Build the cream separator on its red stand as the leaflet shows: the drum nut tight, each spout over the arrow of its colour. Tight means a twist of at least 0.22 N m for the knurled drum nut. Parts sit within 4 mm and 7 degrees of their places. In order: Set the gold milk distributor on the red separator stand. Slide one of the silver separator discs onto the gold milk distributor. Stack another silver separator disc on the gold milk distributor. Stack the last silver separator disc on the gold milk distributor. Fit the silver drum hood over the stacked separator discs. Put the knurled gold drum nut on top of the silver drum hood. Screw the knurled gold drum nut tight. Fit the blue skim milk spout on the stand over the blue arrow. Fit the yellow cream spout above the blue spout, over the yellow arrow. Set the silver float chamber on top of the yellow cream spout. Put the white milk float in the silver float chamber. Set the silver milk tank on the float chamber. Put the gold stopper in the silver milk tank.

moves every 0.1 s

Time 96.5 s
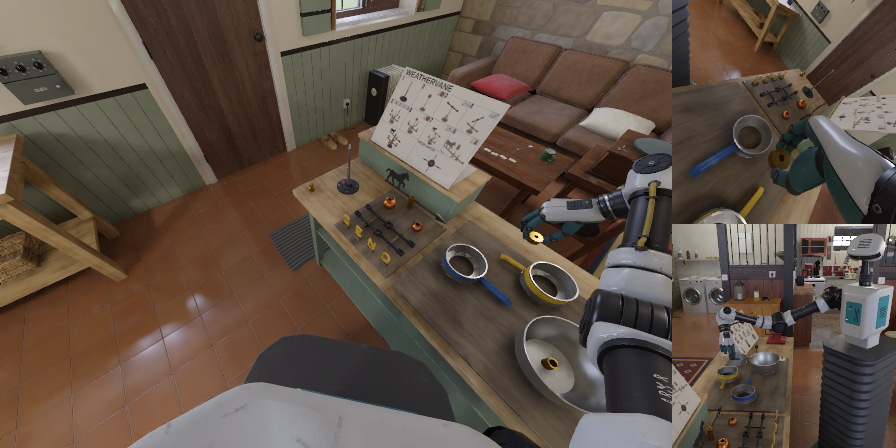C552 R634627339500600500413500549025t515526624i524567625m507566625r490543556l478542551e605589271

B500499499
B498497496
B496493491
B494488485
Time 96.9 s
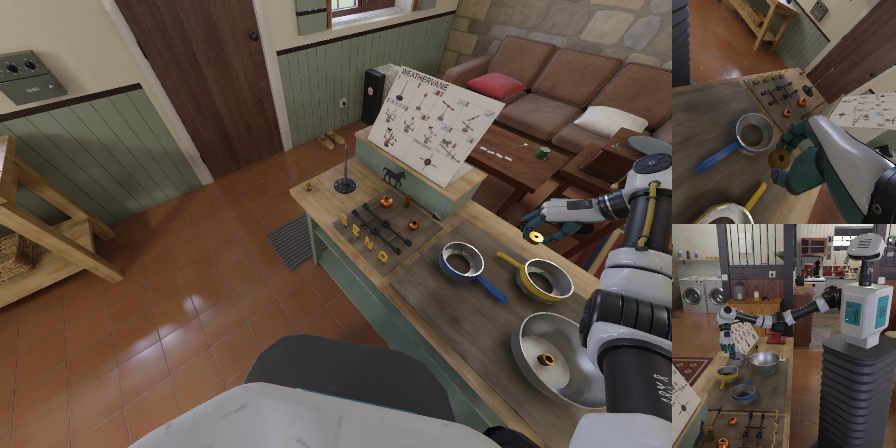C552 R635627339501600500413500549025t515526624i524567625m507566625r490543556l478542551e605589271

B492484480
B489480475
B487476471
B485472466
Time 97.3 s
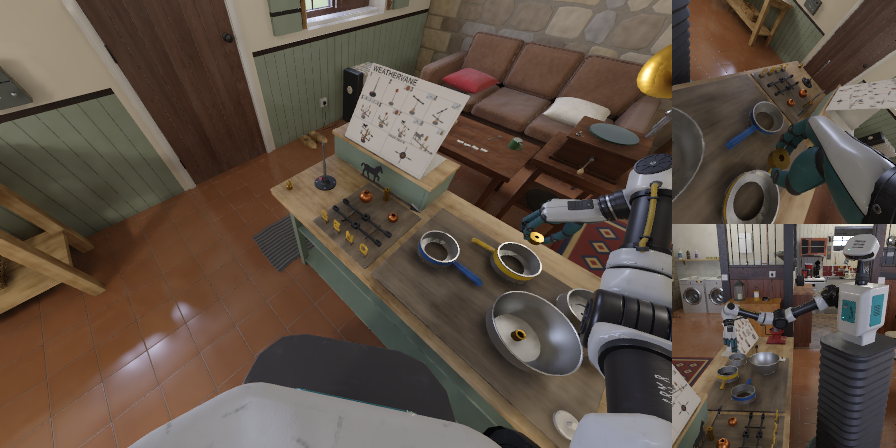C552 R635627339501600500413500549025t515526624i524567625m507566625r490543556l478542551e604589273

B483470462
B482468458
B480465455
B479463453
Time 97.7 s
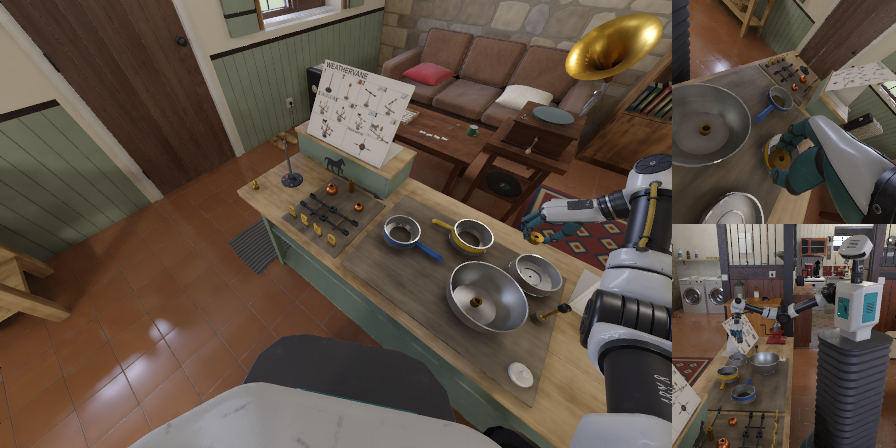C552 R634627339500600500413500549025t515526624i524567625m507566625r490543556l478542551e603589274

B478461451
B477460449
B477459449
B477459448
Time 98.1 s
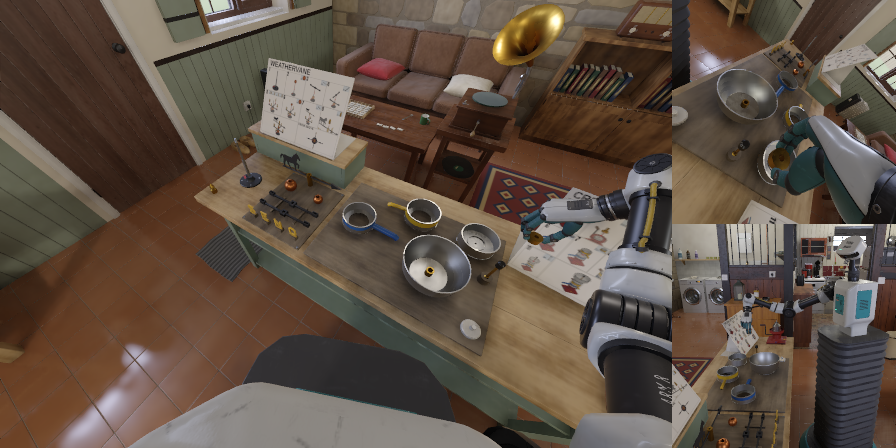C552 R634627339500600500413500549025t515526624i524567625m507566625r490543556l478542551e602589274

B477460449
B477460450
B478461451
B479463453
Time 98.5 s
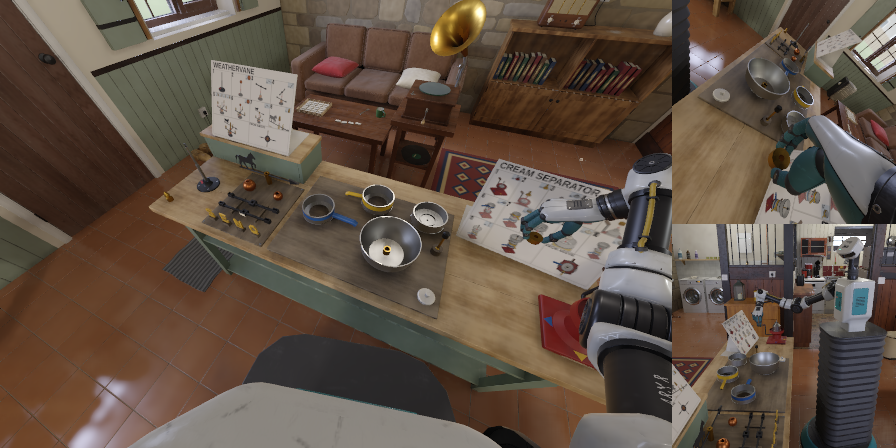C552 R634628339500600500413500549025t515526624i524567625m507566625r490543556l478542551e602589274

B480465455
B482467459
B484471463
B485473466
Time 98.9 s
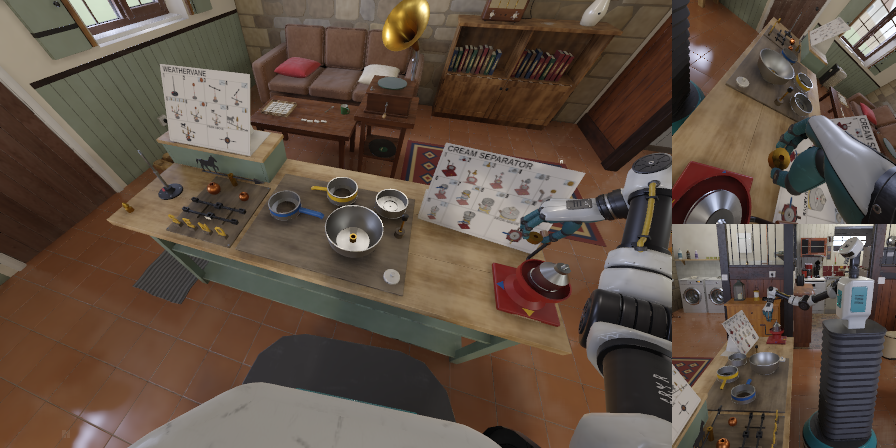C552 R634628340500600500413500549025t515526624i524567625m507566625r490543556l478542551e603589274

B487477471
B490481476
B492485480
B494488485
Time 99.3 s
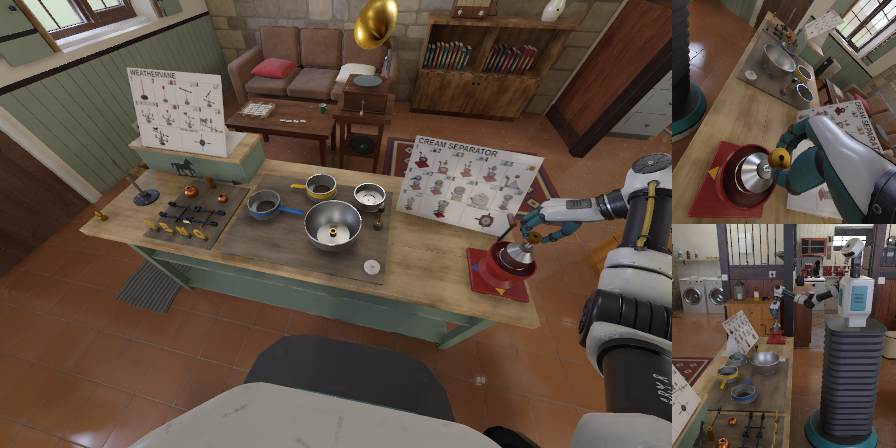C551 R634627340500600500413500549025t515526624i524567625m507566625r490543556l478542551e604589273

B496493491
hold
hold
hold
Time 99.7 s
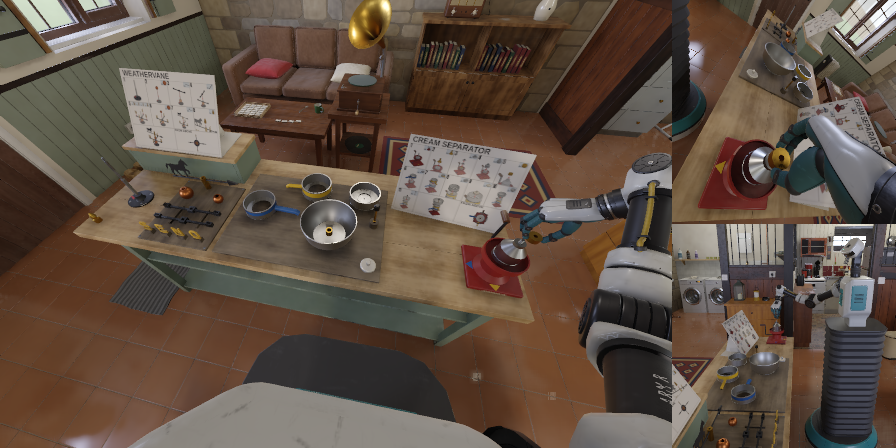C552 R634627340500600500413500549025t515526624i524567625m507566625r490543556l478542551e605589271

R498499499
R499501500
R498502501
R496501503
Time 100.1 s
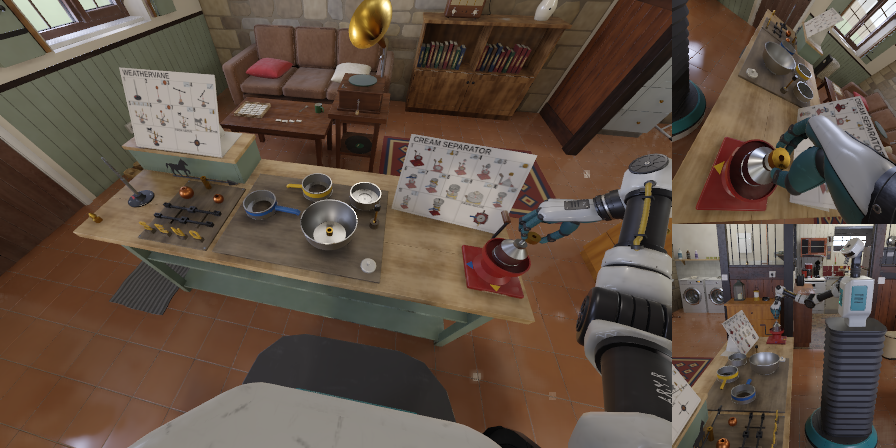C552 R634629340500600500413500549025t515526624i524567625m507566625r490543556l478542551e604589272

R496501503
R496501503
R496502502
R496502501
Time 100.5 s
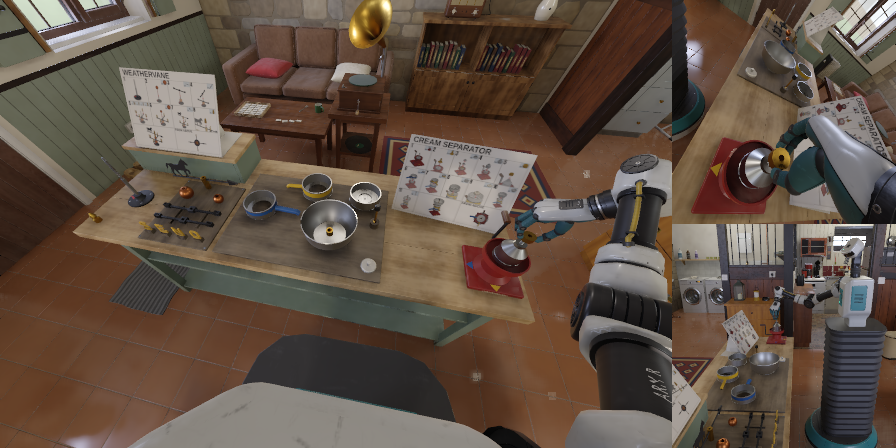C552 R633630342500600500413500549025t515526624i524567625m507566625r490543556l478542551e603589273

R498503500
R498504499t502516496
R498504499
R498504499
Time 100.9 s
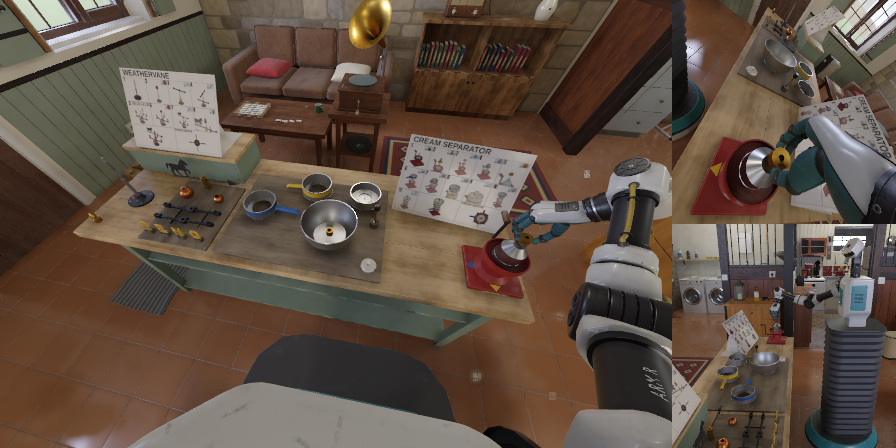C552 R633632342500600500413500549025t516526624i524567625m507565625r490543556l478542551e603589274

R499503499
R499497498
R499497498
Rm499494498
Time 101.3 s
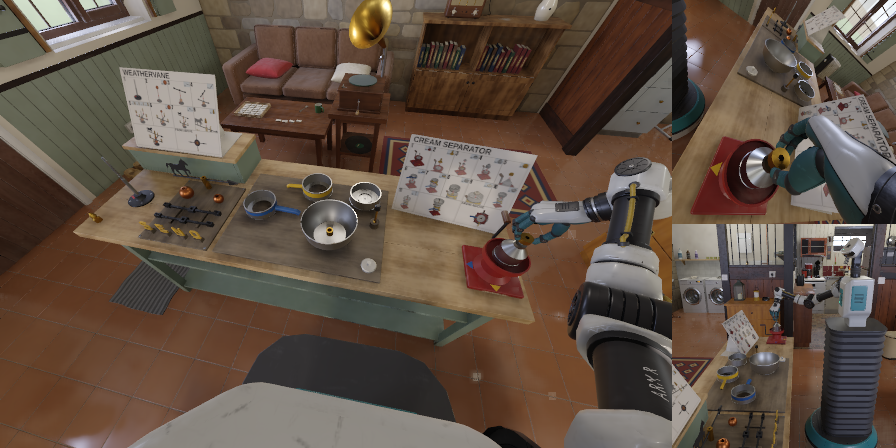C552 R633632342500600500413500549025t516526624i524567625m507565625r490543556l478542551e603589274

hold
hold
hold
hold
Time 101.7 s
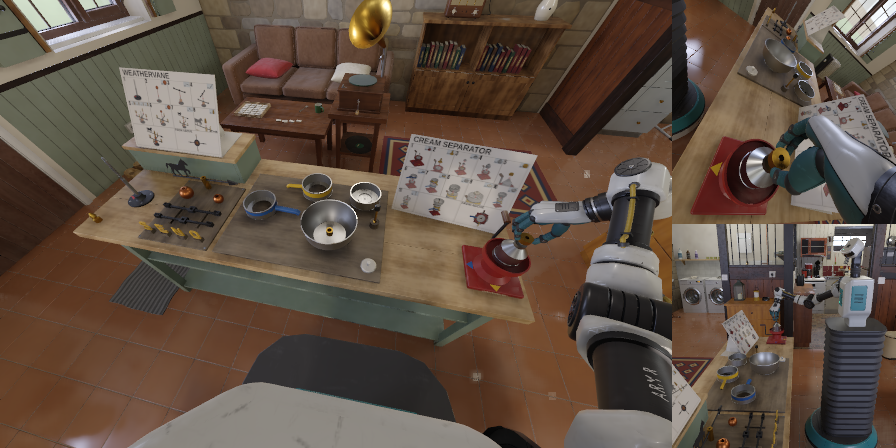C552 R633632342500600500413500549025t516526624i524567625m506565625r490543556l478542551e603589274

R500497498
R500498499499500501500
R499500499
R498502499
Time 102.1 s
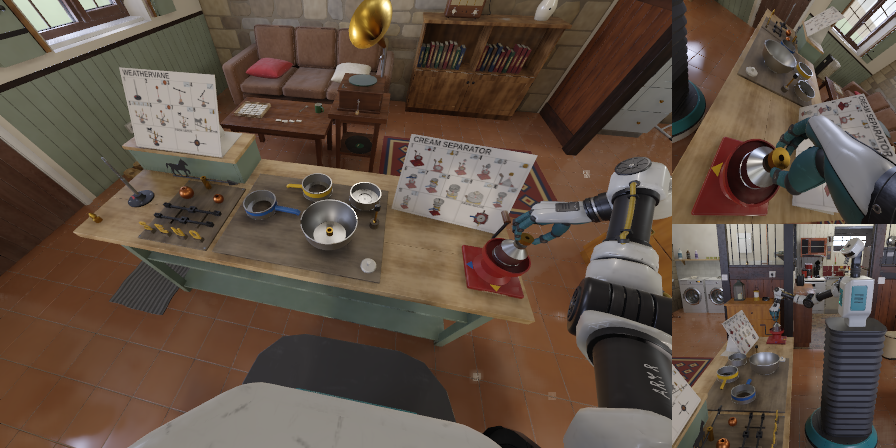C552 R633633342499600499413500549025t516526624i524567625m506565625r490543556l478542551e602588275

R499504498
R498504498
R498503498
Rt500516496i499490497
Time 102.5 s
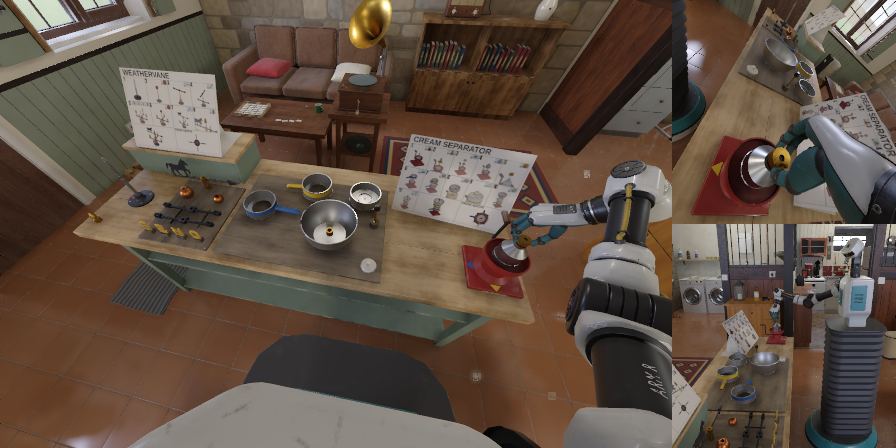C552 R633635342499600500413500549025t516526624i524567625m506565625r490543556l478542551e602588275

hold
hold
R499500498500514499500
R500500498500528499500
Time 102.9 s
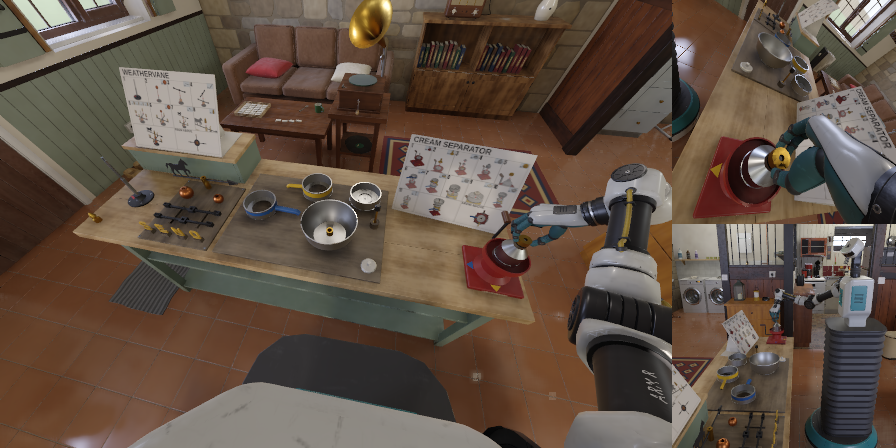C552 R633635342500600499420500559025t515526624i525567625m506565625r490543556l478542551e603591273

R500500497500536500500
R499500497500542500500
R499500497500546500500
R498500497500549500500
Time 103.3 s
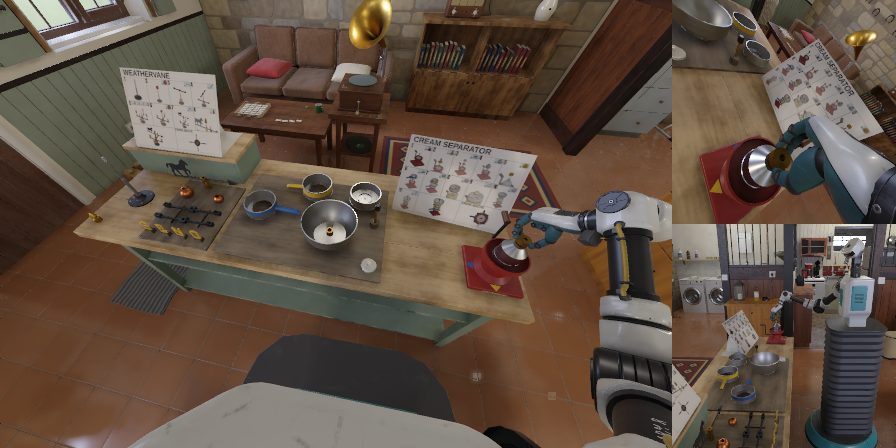C552 R633635342500600499466501594025t514527624i525567625m506566625r490543556l478542551e607601254

R498500498500549500500
R498500498500551500500
R498500498500552500500
R498500498500554499500t503515496i498490497
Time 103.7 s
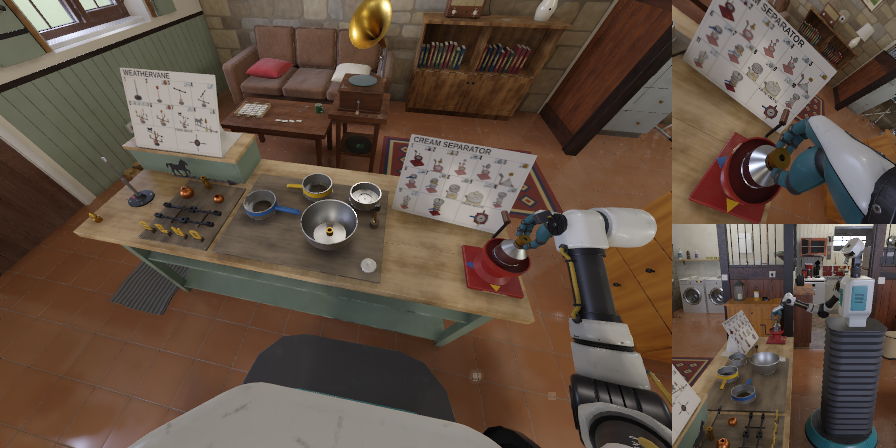C552 R633635342499600500536500593025t514527624i525567625m506566625r490543556l478542551e602610246

R498500498499554499500
R498500499499555499500
R498500499499555500500
R498499499499554499500
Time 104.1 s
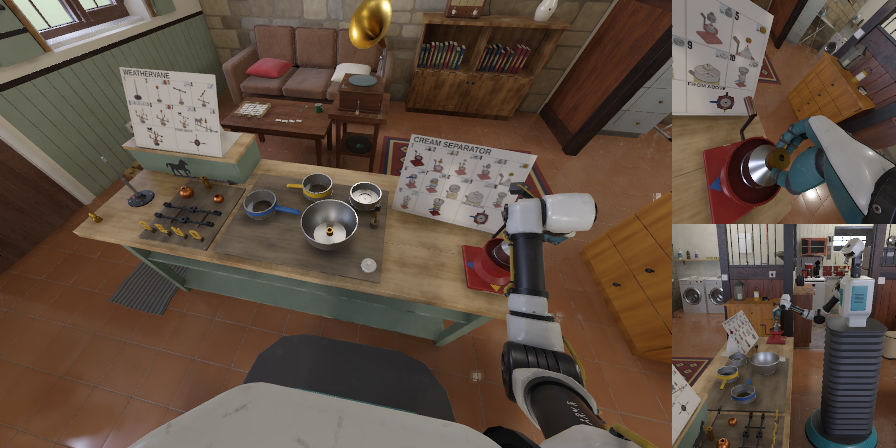C552 R633635341499600500591501542025t515526624i524567625m506565625r490543556l478542551e585617259

R498499499499554499500
R498499499499554499500
R498499499499554500500
R498499499499541500500
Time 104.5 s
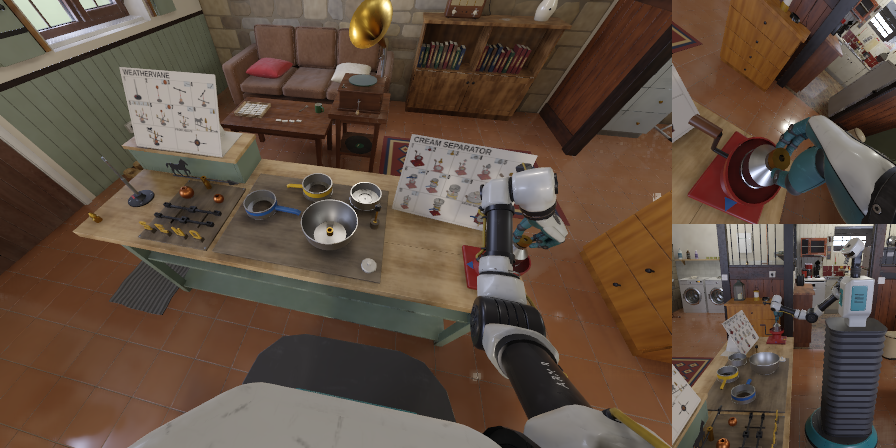C552 R633635341499600500595501469025t515526624i524566625m506565625r490543556l478542551e575611278

R499499499499520499500
hold
hold
R499499499500499500500t503516496i498491498m500495499
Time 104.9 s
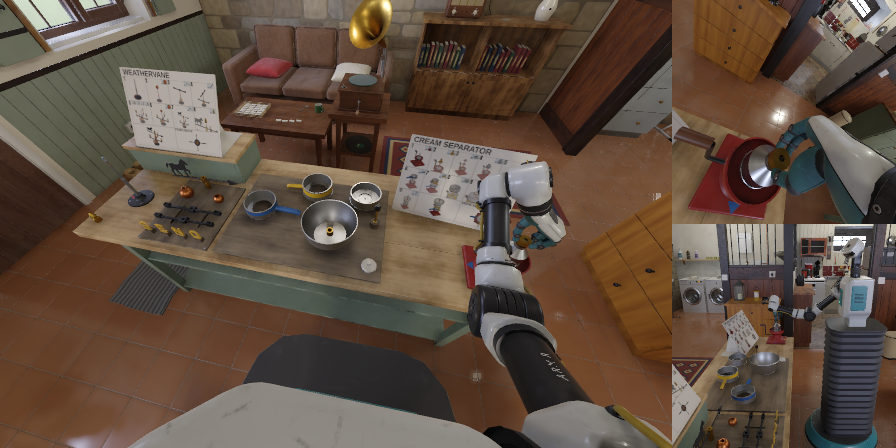C552 R633635341500600500592500460025t515526624i524566625m506565625r490543556l478542551e574608282

R499499499500493500500t501508498i499496499m500498499
R499499500500484500500t499500500i500501500m500501500
R499499500500468501500t499498500i500502500m500502500
R499499500500454501500t499496500i500504500m500504500
